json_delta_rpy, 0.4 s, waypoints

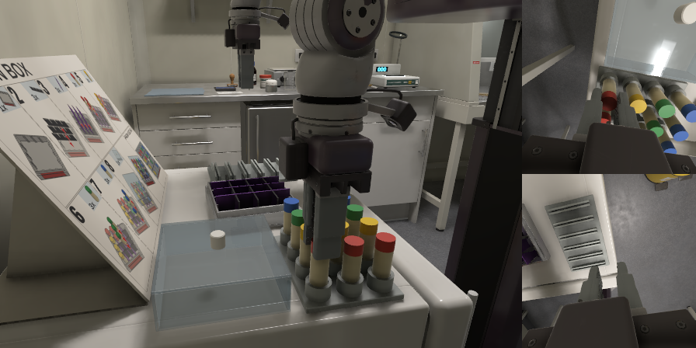R 450 -209 202, 0 0 -100, 1 -100 0, 22. L 448 294 80, 0 0 -100, 1 -100 0, 21. Base. Camera 577 602 276, -18 -92 -34, -98 20 0

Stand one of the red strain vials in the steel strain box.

{"right": {"position": {"x": -0.2, "y": -0.3, "z": 0.1}, "rotation": {"roll": 0.0, "pitch": 0.0, "yaw": 0.2}}, "left": {"position": {"x": 2.5, "y": -8.2, "z": 62.2}, "rotation": {"roll": -0.3, "pitch": -0.1, "yaw": -0.5}, "grip": 0.18}, "base": {"forward": 0.0, "left": -0.2, "turn_left": 0.0}}
